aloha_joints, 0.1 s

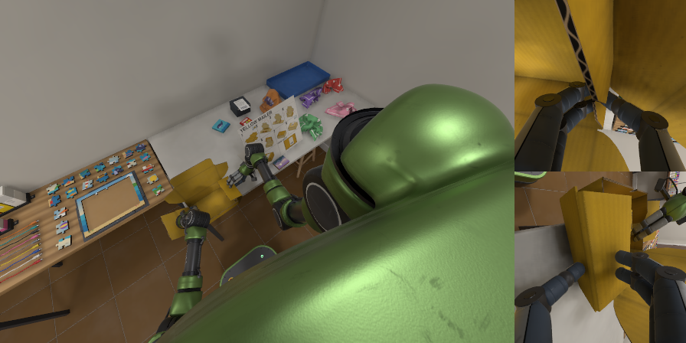R joints 14 8 79 16 -92 -105, 496 -181 76, -1 84 -55, 0 55 84, 36, tips 0 -27 146, 12 26 147, -12 26 147. L joints -32 -5 90 -46 -75 -42, 511 69 47, 58 -18 -80, 14 98 -13, 0, tips 0 7 143, 12 -8 146, -12 -5 147. Torso joints 716. Base. Camera 86 -41 925, 41 -30 -86, -59 -80 0
[-0.554, -0.090, 1.576, -0.805, -1.317, -0.737, 0.00, 0.000, 0.007, 0.143, 0.012, -0.008, 0.146, -0.012, -0.005, 0.147, 0.250, 0.141, 1.385, 0.280, -1.603, -1.833, 0.29, 0.000, -0.027, 0.146, 0.012, 0.026, 0.147, -0.012, 0.026, 0.147, 0.716, 0.000, 0.000, 0.000]

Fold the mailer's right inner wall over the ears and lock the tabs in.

[-0.551, -0.082, 1.560, -0.801, -1.315, -0.743, 0.00, 0.000, -0.011, 0.134, 0.012, 0.011, 0.137, -0.012, 0.012, 0.139, 0.137, 0.108, 1.490, 0.139, -1.625, -1.712, 0.29, 0.000, -0.027, 0.146, 0.012, 0.026, 0.147, -0.012, 0.026, 0.147, 0.716, 0.000, 0.000, 0.000]
